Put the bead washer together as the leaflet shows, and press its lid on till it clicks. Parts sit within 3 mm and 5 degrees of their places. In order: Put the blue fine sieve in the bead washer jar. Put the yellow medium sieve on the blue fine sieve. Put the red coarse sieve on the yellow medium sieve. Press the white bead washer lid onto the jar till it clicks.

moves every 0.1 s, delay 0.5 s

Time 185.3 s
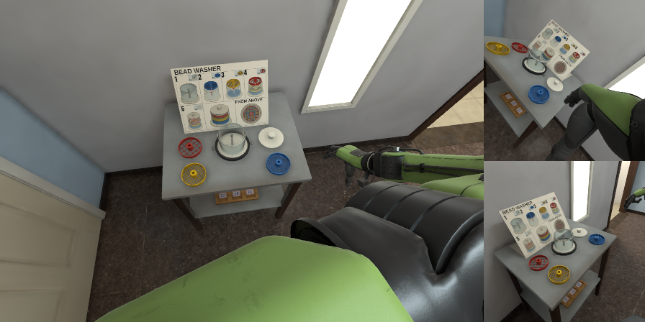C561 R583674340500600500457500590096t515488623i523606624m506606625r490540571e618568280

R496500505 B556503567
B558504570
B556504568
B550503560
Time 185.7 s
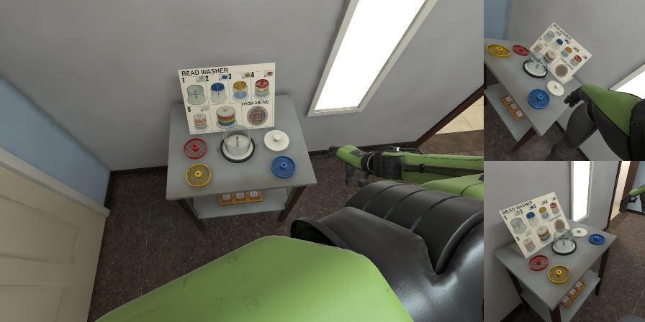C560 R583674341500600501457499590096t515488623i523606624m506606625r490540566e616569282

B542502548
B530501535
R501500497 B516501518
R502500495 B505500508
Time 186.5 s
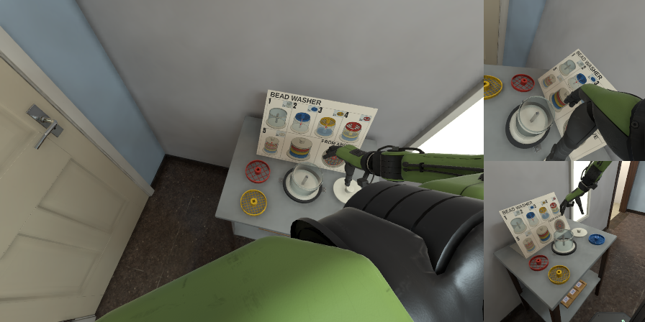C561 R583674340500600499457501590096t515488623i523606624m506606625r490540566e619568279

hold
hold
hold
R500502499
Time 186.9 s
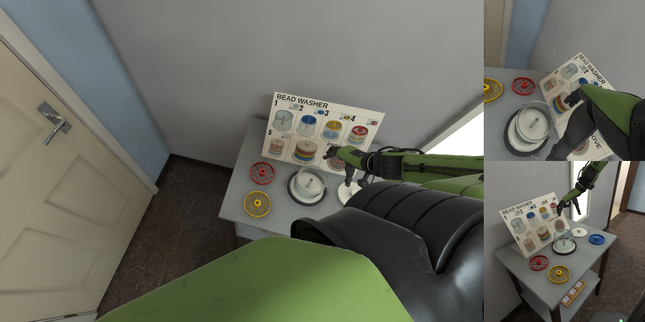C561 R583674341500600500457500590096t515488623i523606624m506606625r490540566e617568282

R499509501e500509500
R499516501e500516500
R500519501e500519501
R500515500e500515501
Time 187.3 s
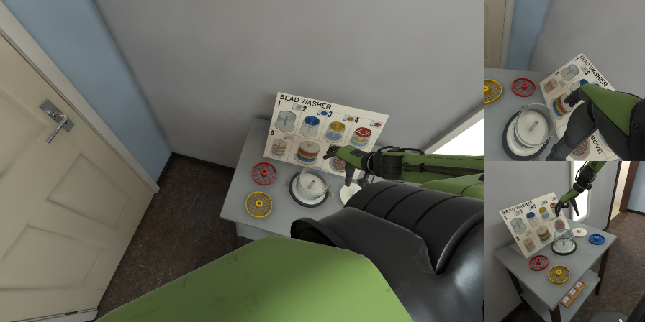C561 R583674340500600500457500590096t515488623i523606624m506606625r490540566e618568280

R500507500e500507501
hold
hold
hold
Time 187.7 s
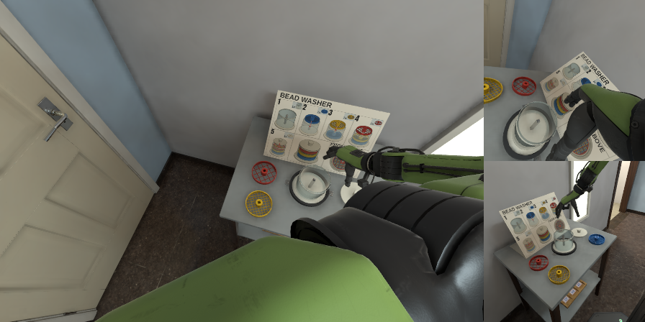C561 R583674340500600500457500590096t515488623i523606624m506606625r490540566e618569280

hold
R505505492499498499500t500504501i500493501m500496500
R509510484499494497500t500512501i500485501m500488500
R511511481500490496500i501486501m500488500
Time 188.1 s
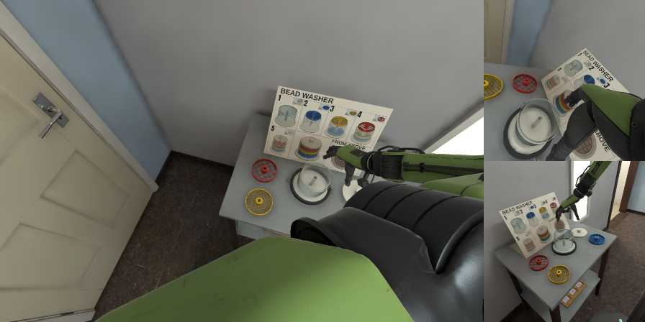C561 R583674340500600500457500590096t515488623i523606624m506606625r490540566e618568280

R511509481500486496500t500513500i501489500m500488500
R510507484501484497500t500512500i500489500m500488500
R509506486503483498500t500513500i500489500m500488500
R507505487505483499500t500512500i500495500m500488500
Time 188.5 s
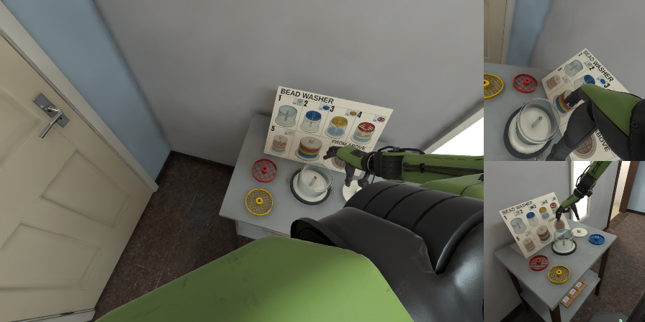C561 R584674339501600500456501590096t515489623i523604625m506605625r490540566e618568280

R507505487506483500500t500504500i500495500m500495500
R508505487507484500500t500503500m500495500
R509505486508484501500t500502500m500498500
R510506484509485501500t501515498i499493499m500492498r500500498
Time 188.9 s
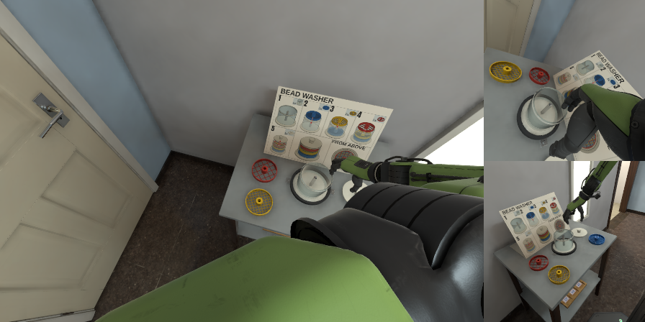C561 R589678332506600501440503580068t515505624i524586626m506589625r490540566e619569277

R511507481508488500500t500503500i500498500m500498500r500500499
R512508479t500498500i500501500m500501500r500500501
R513509479498501498500r500500501
R511508482493508498500
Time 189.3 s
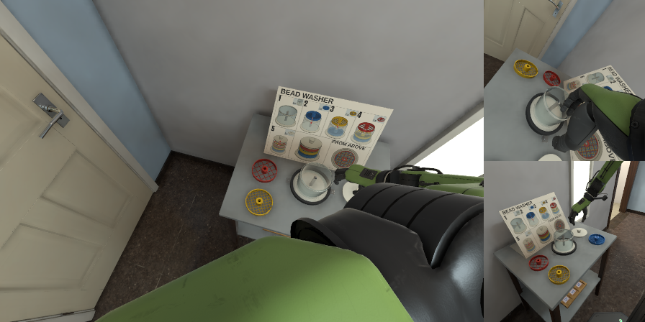C561 R592681327505599511422497563049t515514624i524578626m506579625r490540566e619572272

R509507486490512498500
R507506490489515498500
R506505491490516498500
R506505491491516500500
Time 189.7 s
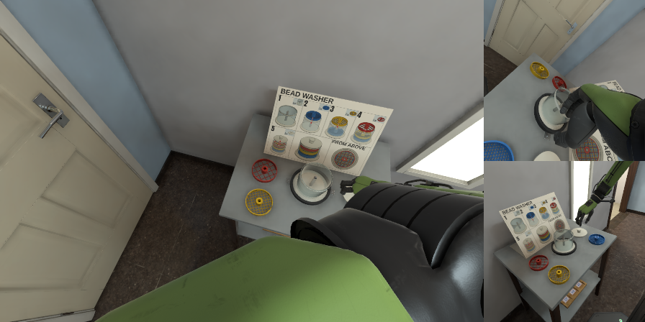C561 R597684320502598522413491548040t515520624i523575625m506575625r490540565e618576265

R507505491493516501500
R507506490494516502500
R508508489495516503500
R509509487496515504500
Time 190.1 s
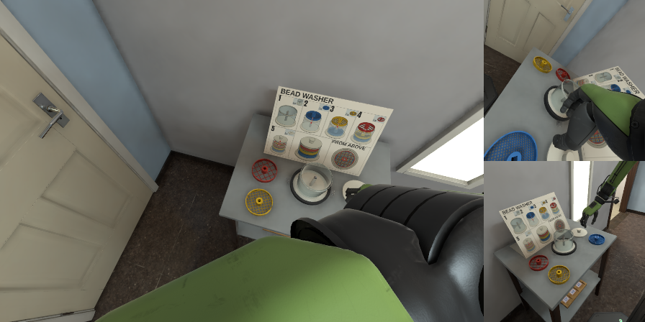C561 R601687313507599509421500562045t515517624i523577625m506577625r490540566e619574263

R510511486498514504500
R509513486499515504500
R508514488499516503500
R507515491499515501500
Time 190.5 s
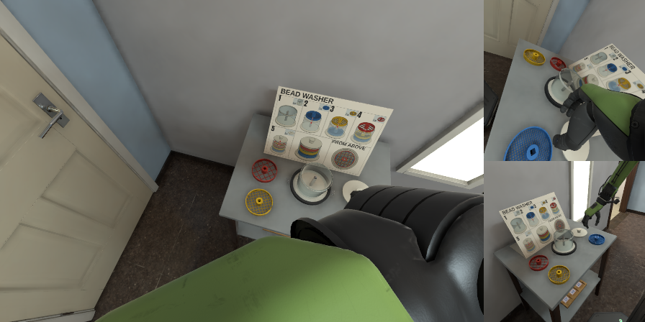C561 R604689309507600496438507578045t515517624i523577625m506577625r490540566e619574262

R505517493500514500500
R502515496501510500500
R501512498502505499500
R500509500502502499500
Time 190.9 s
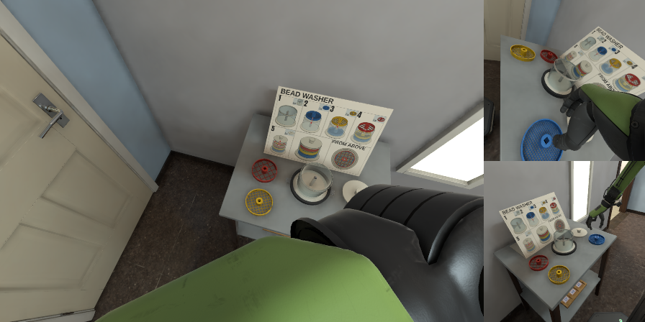C561 R608694303499600492456507590045t515517624i523577625m506577625r490540566e617579255

R499506500501501499500
hold
hold
hold
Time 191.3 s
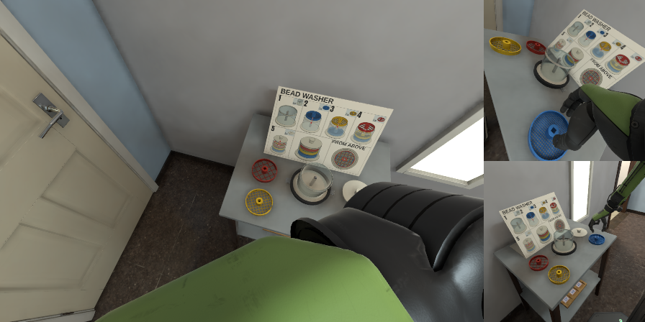C561 R610700300496600492474507596045t515517624i523577625m506577625r490540566e614586249

hold
R501513499503502499500t500505500i500496500m500496500
R501525499505503498500i500495500
R500528499505504498500t500505500i500495500m500495500
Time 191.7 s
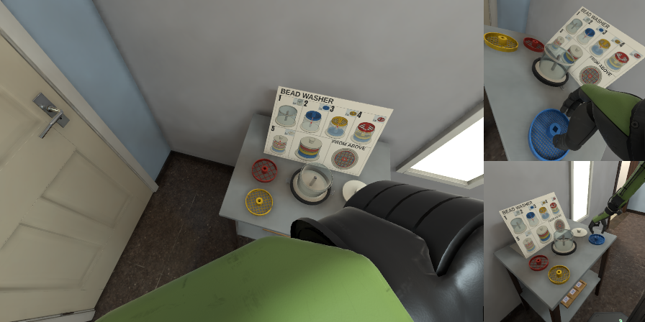C561 R610703300497600494476506597045t515517624i523577625m506577625r490540566e612589248

R499522500503504498500t500504500i500495500m500496500
R499513500501503499500i500495500m500496500
R500505501t500503500i500495500m500496500
Rt500503500i500495500m500496500
Rt500504500i500495500m500496500
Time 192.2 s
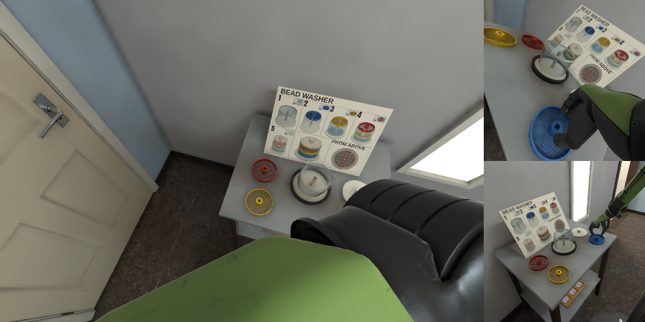C561 R610708299498600497479502598038t515520624i523573625m506574625r490540566e607596246

Ri500495500m500496500
Rt499499500i500499500m500496500
Rm500496500
Rm500495500
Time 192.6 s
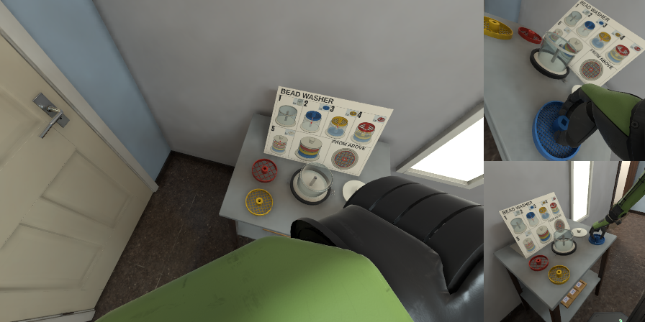C561 R610714299500600500483500598029t515524624i523567625m506569625r490540566e602602246

Rt500505499i500497499m500499499
Rt501512498i499494499m500498499r500500498
Rr500500497
Rt501511497i499494498m500496498r500500497
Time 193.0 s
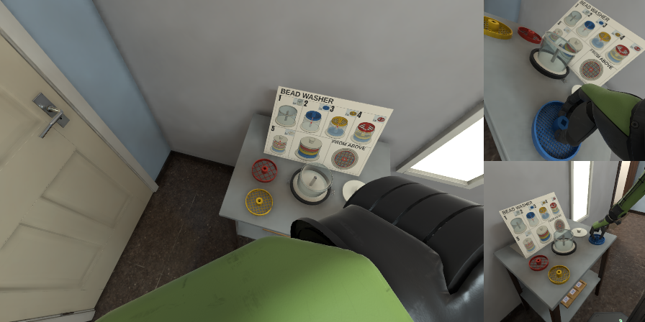C561 R610714300500600500483500598023t515525624i524564626m506564625r490540566e602602246

Rt501512497i499492497m500494497r500500497
R500499500t502513496r500500497
R499493500500497500500t502513497r500500497
R499484501499494500500m500495498r500501497
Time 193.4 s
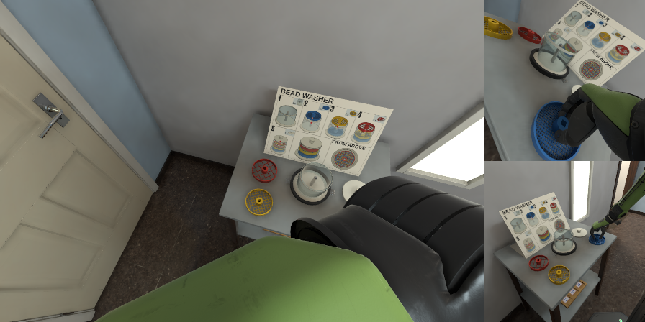C561 R610714300500600500483500598022t515526624i524563625m506563625r490540566e602602246

R495474507499490500500r500501497
R489467516499488501500
R482464525499487501500r500501498
R478464530498489500500
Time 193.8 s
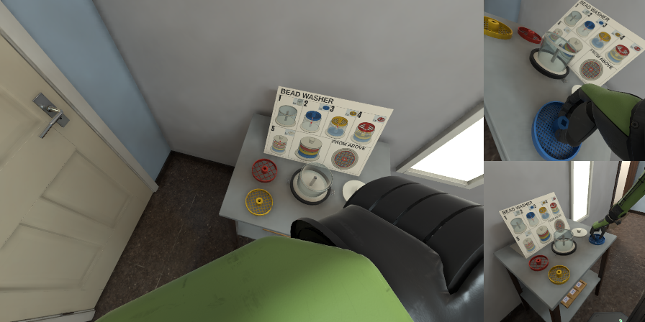C561 R610714300500600500483500598020t515527624i524562625m506562625r490540561e602602246

R477468531498491500500
R479473528498494500500t502516496i499492498m500494498r500501499
R484481521498499500500t502514497i499493498m500495498
R488488514497504499500t502513497
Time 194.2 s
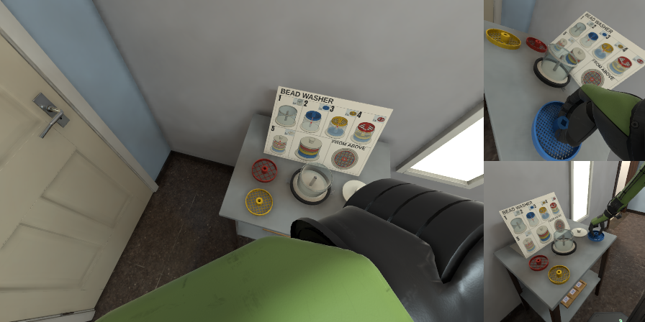C561 R609706302500600499472501596020t515527624i524562625m506562625r490541558e610593248

R492492510497510498500
R494494508496514498500
R496496507497517498500
R496496506498518498500t502514496i498492497
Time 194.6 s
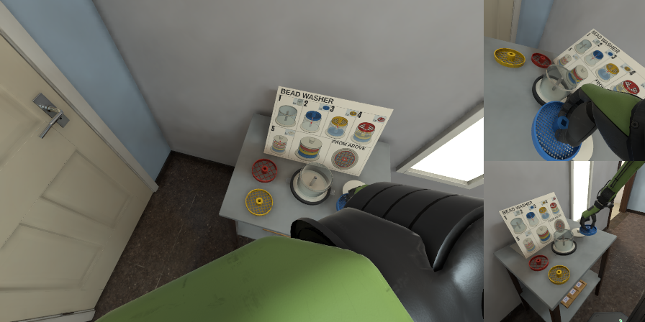C561 R599691315500600496458504591020t515527624i524562625m506562625r490543556e617580259

R496496505499518498500
R497497504500517499500
R497497504500517499500t502516495i499491497m499493497
R497497504501518499500t502514497i499492498m499494498
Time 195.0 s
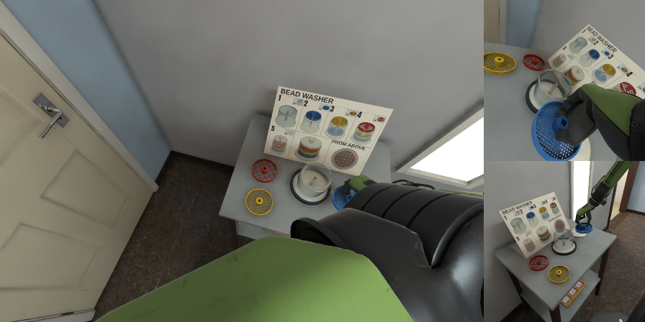C561 R595687320502600491470509595020t515527624i524562625m507562625r490543556e618576265

R497496504501518500500t502513497m500495498
R496496505502517500500
R495495506503515499500
R493494508503512499500
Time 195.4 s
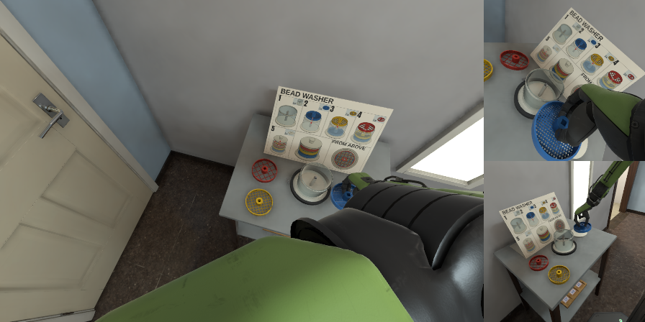C561 R594686322501599489495512599020t515527624i524562625m507562625r490543556e618576265

R491493512503504500500
R488492515503495500500
R486493519503490499500
R485496521504490499500
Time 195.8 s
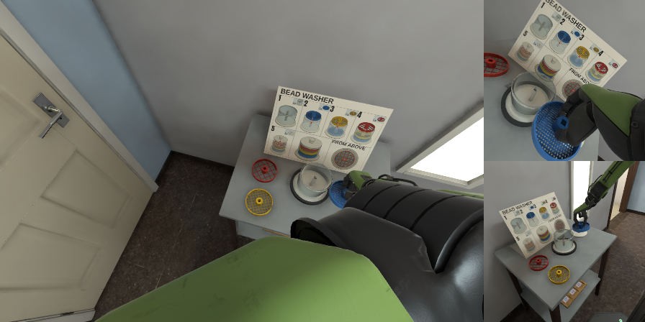C561 R592684324499600490521510597020t515527624i524562625m506562625r490543556e617579264

R487505517504494500500
R491511511503499500500
R495509506t502514496i498491497
R498503503t501513496i498492497
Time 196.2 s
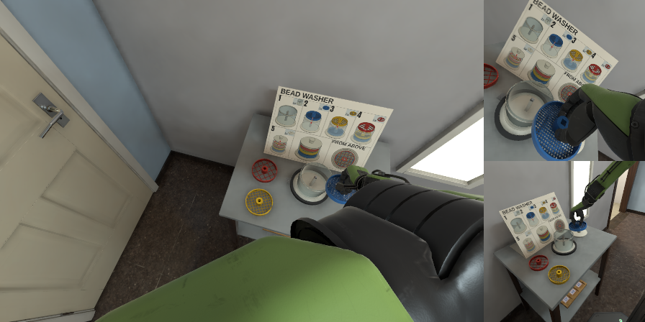C561 R589681329499600494528506596020t515527624i524562625m506562625r490543556e616581265

hold
Rt502513497
R500500500
hold
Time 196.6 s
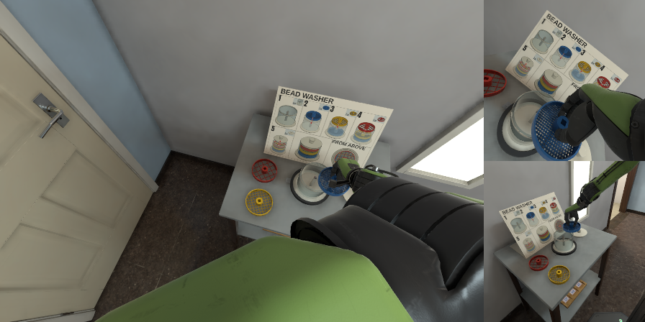C561 R584683335500600499519501598020t515527624i524562625m506562625r490543556e612589262

R494499503501500500500
R484497510502500500500
R476498516503500500500
R474501518
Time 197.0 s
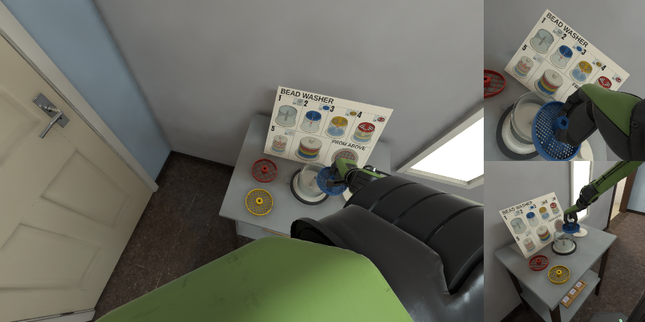C561 R583683336500600500520500598020t515527624i523562625m506562625r490543556e611591262

R479506514501499499500
R489510507
R497510502
R500507500500500501500
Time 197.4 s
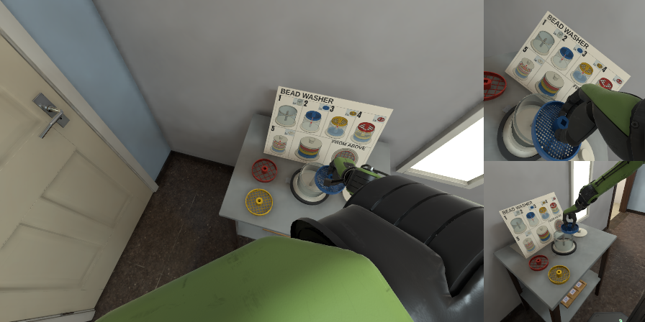C561 R580683338500600501520499598020t515527624i523562625m506562625r490543556e610594261

R501504500
hold
hold
hold
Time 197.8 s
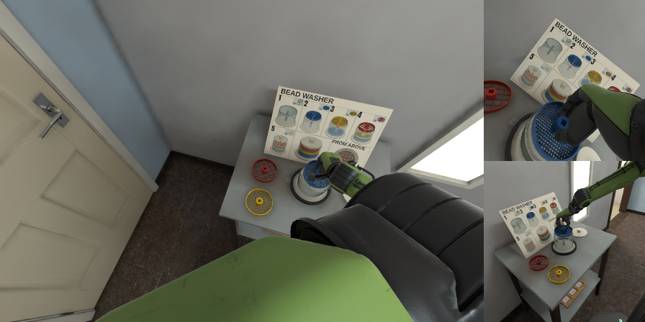C561 R572685343501600503519497598020t516527624i523562625m506562625r490543556e602605260

R500500500
R500502501500499500500
R500503501
R500504501500499500500
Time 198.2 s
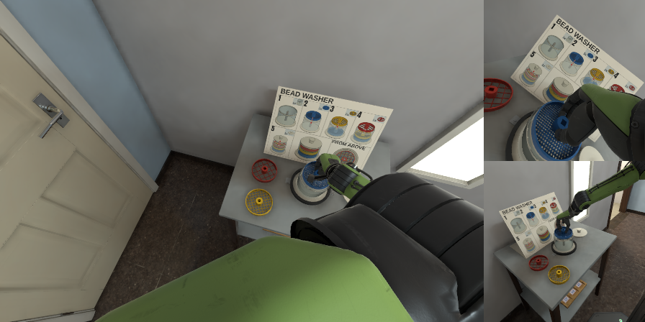C561 R572688343500600503519497598020t516527624i523562625m506562625r490543556e600606260

R500504500
R500505500
R500505500t501513497i499492498m499496499
R500505500
R500504500
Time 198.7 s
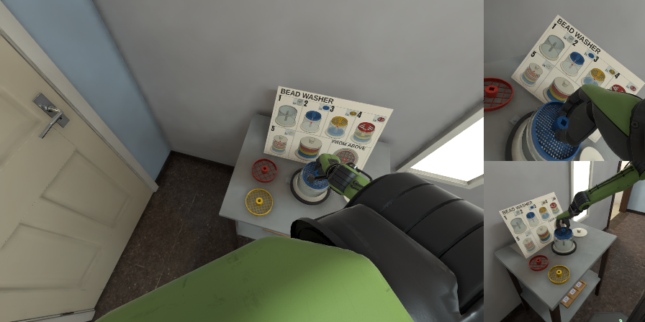C561 R572688344500600503518497598020t516527624i523562625m506562625r490543556e600607260

R499505500
R499505500
R500505500
R500504500500500499500
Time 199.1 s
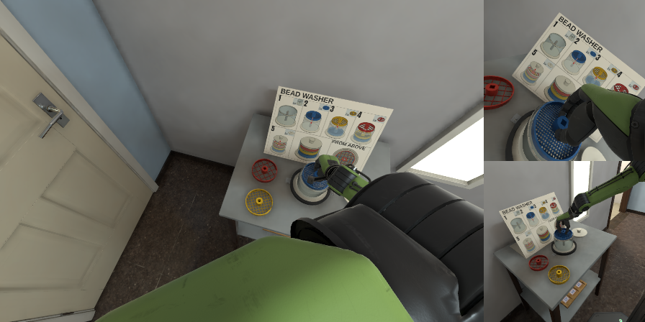C561 R572690344500600503518497598020t515527624i523562625m506562625r490543556e598608260

R500505500
R500504500500500500500
hold
hold
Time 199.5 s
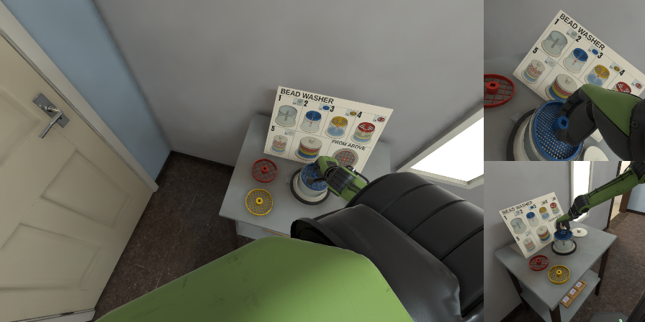C561 R572693344500600503517497598020t515527624i524563625m505563625r490543556e597610259

hold
R499506500499501500500
R499513500499502500500
R500520500499502500500
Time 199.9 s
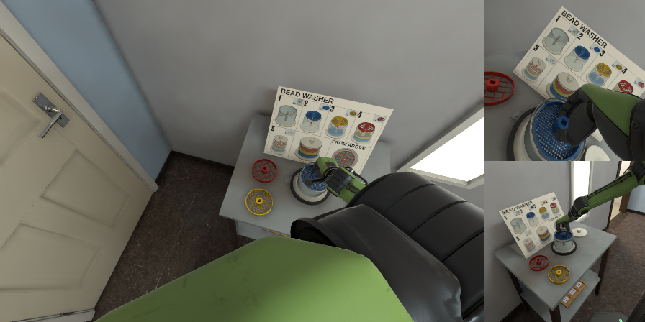C561 R572695344500600502517497598020t515527624i524563625m505563625r490543556e595611259

R500524500499501500500
R500525500499500501500
R500523500t501514496i499491497m500494498
R500517500t502516495i499490496m500493497
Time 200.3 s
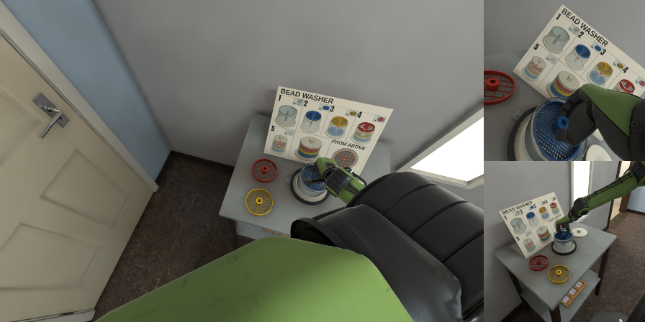C561 R572696344500600502518498598020t515527624i524563625m505563625r490543556e594612259

R500511500t501514496i499491497m500494498
R500505500t502512497m500495498
Ri498492498
R500500500
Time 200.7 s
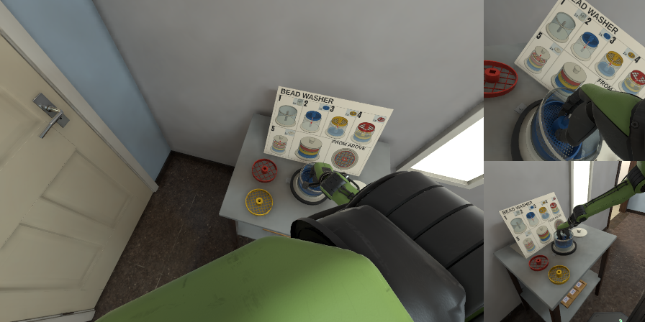C561 R572706344499600500519500598020t515527624i524563625m505563625r490543556e588617260

hold
Rt501509498i499494498m500497499
R500499499500500500500t500503499i500498499m500499499
Rt500499500i500501500m500501500
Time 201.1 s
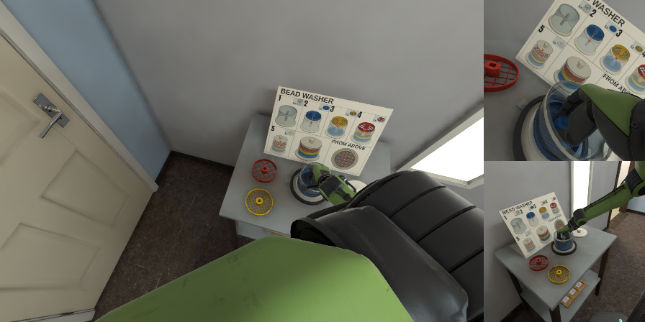C561 R572711344499600500519500598020t514527624i524562625m506562625r490543556e584619262

R500499499t500498500i500502500m500502500
R500497499t500497500i500503500m500503500
R500491500500501500500i500503500m500503500
R499483500500502500500t500499500
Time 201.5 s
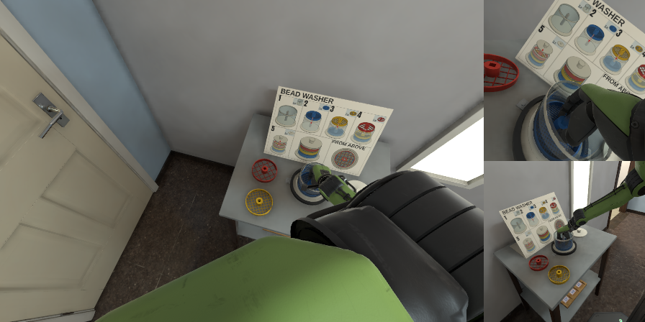C561 R572711344499600500519500598020t515527624i524562625m506562625r490543556e584619262

R499471500500503500500t500501500i500503500m500502500r500498504
R500461500501504500500m500502500r500497506
R500458499501504500500m501502500r500497507
R498461498501503500500r500499506
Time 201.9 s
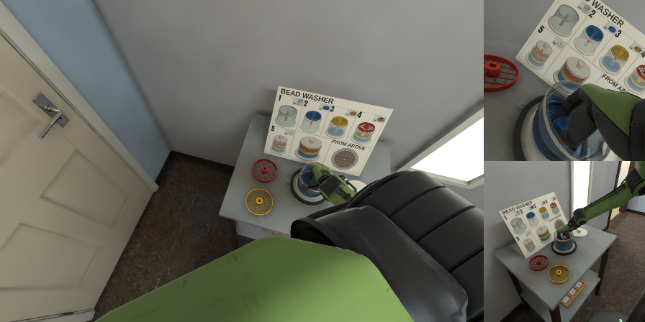C561 R572710344499600500519500598026t514524624i524566625m506565625r490543556e585619261

R493471497503496501500
R489483495504488502500
R487493492504484503500r500500501
R486498492504484503500
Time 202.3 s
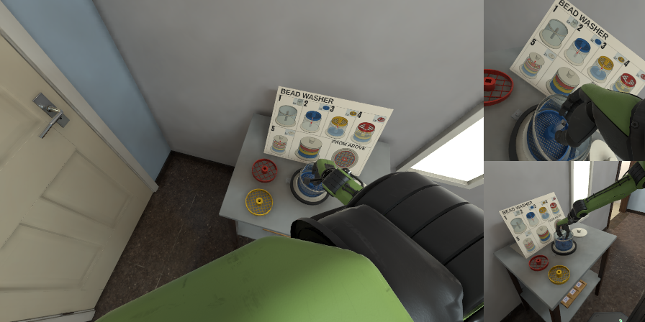C561 R572696344499600501524499597029t515525624i524569625m506568625r490540561e592614260

R485500492505484504500
R485501491506484505500
R483502490506485506500
R480502489507487507500
